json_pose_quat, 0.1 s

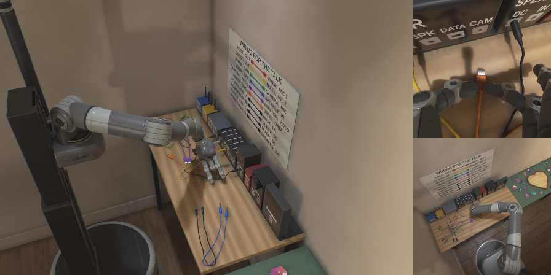R 681 -53 23, 38 -21 -90, -32 -94 8, 9, tips 0 -19 158, 30 95 176, 0 14 160, -30 107 171. Base. Camera 155 -1349 1382, 26 72 -64, 94 -35 -1
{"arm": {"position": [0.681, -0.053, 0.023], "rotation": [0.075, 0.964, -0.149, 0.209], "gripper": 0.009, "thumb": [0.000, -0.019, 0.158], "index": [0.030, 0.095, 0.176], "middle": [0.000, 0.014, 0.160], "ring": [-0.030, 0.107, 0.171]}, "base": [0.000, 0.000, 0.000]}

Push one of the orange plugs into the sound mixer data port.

{"arm": {"position": [0.677, -0.051, 0.011], "rotation": [0.073, 0.965, -0.145, 0.206], "gripper": 0.000, "thumb": [0.000, -0.015, 0.156], "middle": [0.000, 0.007, 0.157], "ring": [-0.030, 0.106, 0.171]}}
